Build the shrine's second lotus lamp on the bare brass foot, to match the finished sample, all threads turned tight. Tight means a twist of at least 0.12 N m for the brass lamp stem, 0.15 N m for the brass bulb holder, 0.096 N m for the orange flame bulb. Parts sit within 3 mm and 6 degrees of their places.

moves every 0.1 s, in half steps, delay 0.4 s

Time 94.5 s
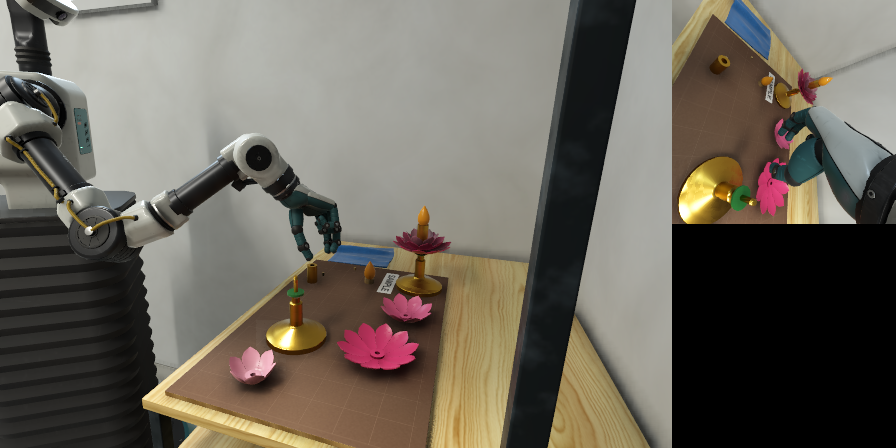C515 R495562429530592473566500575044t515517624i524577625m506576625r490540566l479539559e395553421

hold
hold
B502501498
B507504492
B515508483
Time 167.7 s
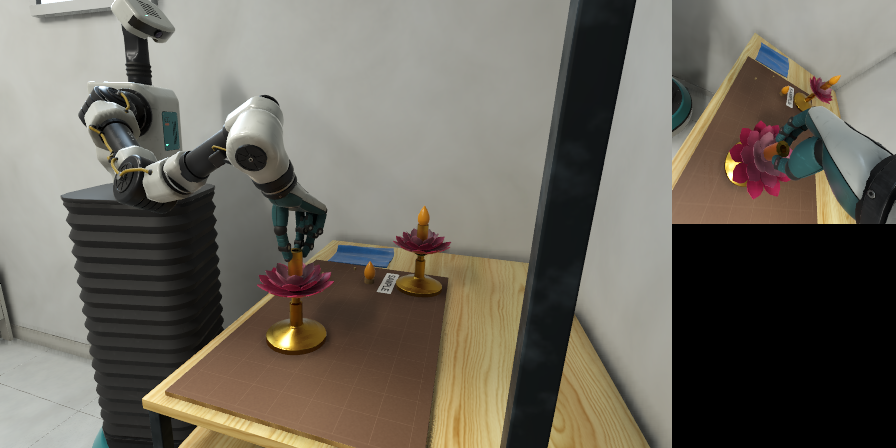C515 R483556410500600500554500584019t515529624i523563625m506563626r490543556l478542551e409529431

Rt500510497m500494497
hold
hold
R496498500500538500500
R496498502500576500500
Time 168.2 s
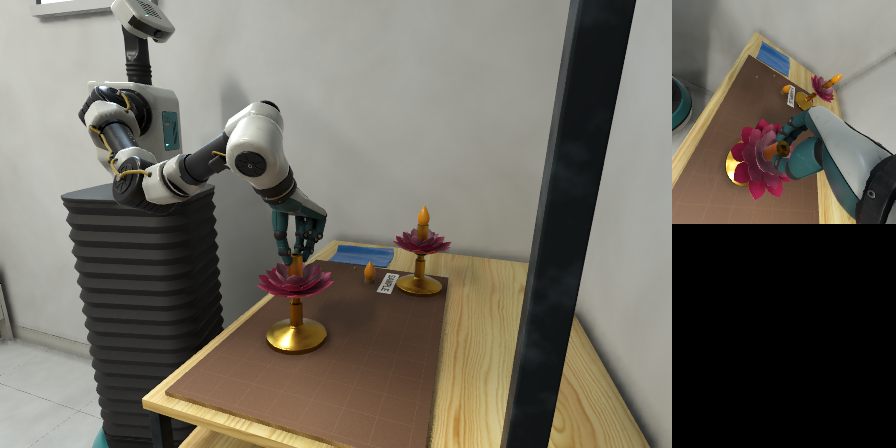C515 R483558410500600500554500584019t515529624i523563625m506563625r490543556l478542551e409530431

R496498502498600498500
R496498502500604498500
R498498502500608498500
R498498504500610500500
R500498504500612500500
R500498502500612500500
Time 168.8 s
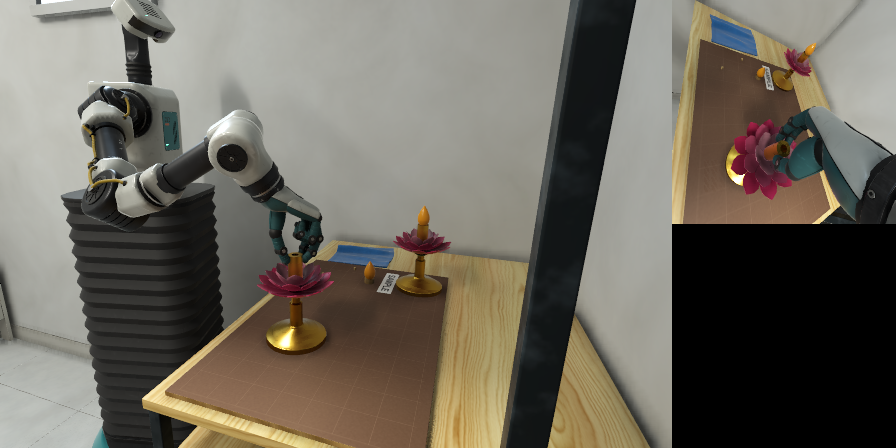C515 R482558410500600500594500534019t514530624i524564625m506564625r490543556l478542551e393538425

R498498502498612500500
R498498502498614500500
R498498502498614500500
R498498502498614502500
R498498502500614502500
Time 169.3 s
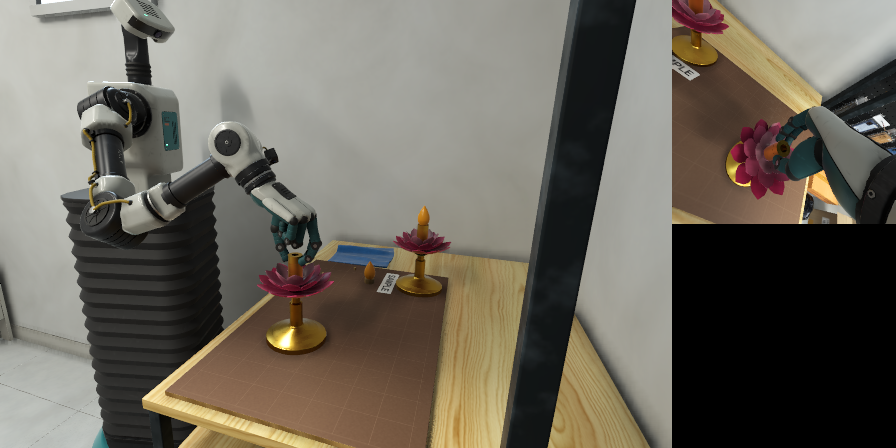C515 R483558410500600500588500453019t515530624i524564625m506564625r490543556l478542551e394550437

R498498502500612502500
R498494502498584502500
R496490504498542502500
R496490502
hold
